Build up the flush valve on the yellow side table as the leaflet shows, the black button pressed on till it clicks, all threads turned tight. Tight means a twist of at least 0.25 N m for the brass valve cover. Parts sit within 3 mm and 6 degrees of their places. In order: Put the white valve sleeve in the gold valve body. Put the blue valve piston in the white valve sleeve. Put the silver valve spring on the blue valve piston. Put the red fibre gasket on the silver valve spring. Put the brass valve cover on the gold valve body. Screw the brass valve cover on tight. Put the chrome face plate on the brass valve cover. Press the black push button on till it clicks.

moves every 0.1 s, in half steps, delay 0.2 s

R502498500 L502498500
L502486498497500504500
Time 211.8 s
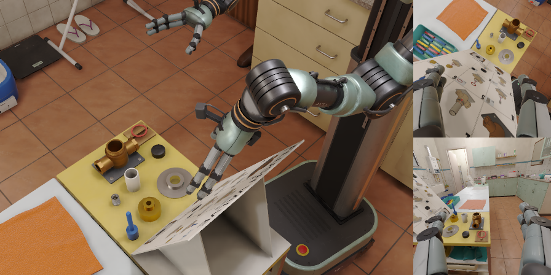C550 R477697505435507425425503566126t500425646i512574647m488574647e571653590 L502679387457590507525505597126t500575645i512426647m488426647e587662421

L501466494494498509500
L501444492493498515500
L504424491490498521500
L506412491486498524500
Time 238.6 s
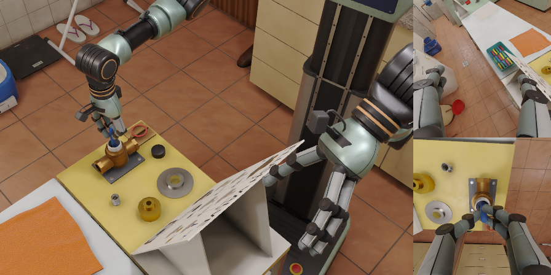C550 R441726445500600500424499565002t500489645i512508646m488508647e490665508 L530637335437566459476534591126t500575645i512426647m488426647e591662401

hold
hold
hold
R502496501t500501500i500500499m500499500
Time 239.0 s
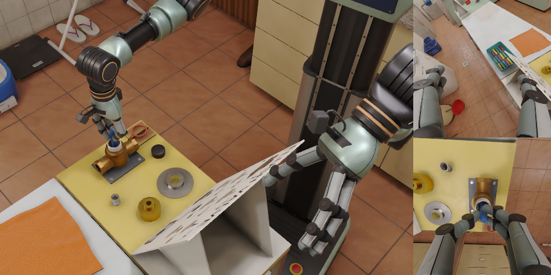C550 R442728445500600500424499565002t500489645i512508646m488508647e491665508 L530637335437566459476534591126t500575645i512426647m488426647e591662401

Rt500495500i500505500m500505500
R502494501t500489500i500512500m500512500
R502492501t500488501i500513501m500514500
R502476501495502504500t500491500
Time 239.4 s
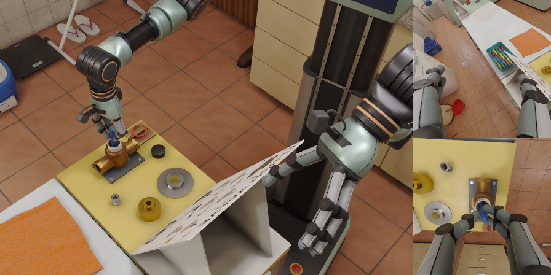C550 R442727445500600500424499565006t500487645i512511646m488510647e491665508 L530637335437566459476534591126t500575645i512426647m488426647e591662401

R504458498489502510500
R508454474484502513500i500502500m500502500
R512460446479502517500
R513476418477504521500
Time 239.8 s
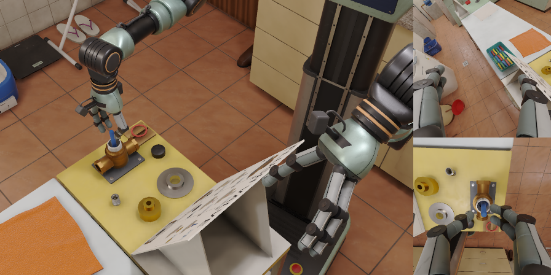C550 R442721444495600495425499566028t500477645i512522647m488522647e490665512 L530637335437566459476534591126t500575645i512426647m488426647e591662401

R515496404476506522500
R515524404476504522500
R513546418476504522500
R511568443474504521500
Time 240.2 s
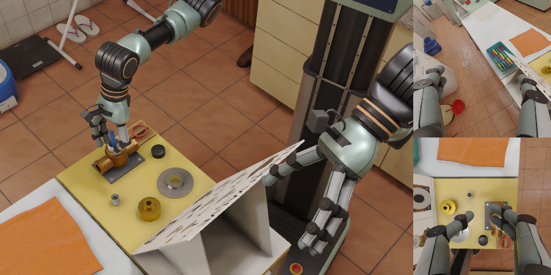C550 R443719426480595478427500568028t500477645i512522647m488522647e498669505 L530637335437566459476534591126t500575645i512426647m488426647e591662401

R509582465474504521500
R505580484478504519500
R505566496483502515500
R503552499489500510500
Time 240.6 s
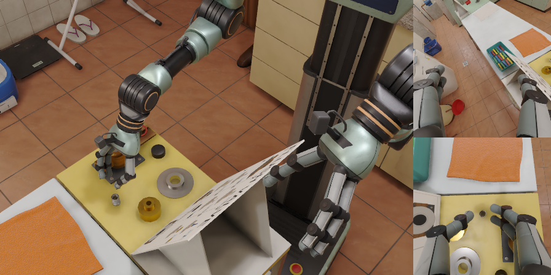C550 R445733413465586463429501570028t500476645i512522647m488522647e511673499 L530637335437566459476534591126t500575645i512426647m488426647e591662401

R503538502
R502518501
hold
R501498503
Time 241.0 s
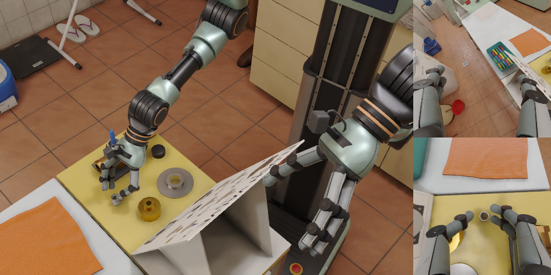C550 R445744413460582458429502570028t500476645i512522647m488522647e515673498 L530637335437566459476534591126t500575645i512426647m488426647e591662401

hold
hold
hold
R500500500505500496500
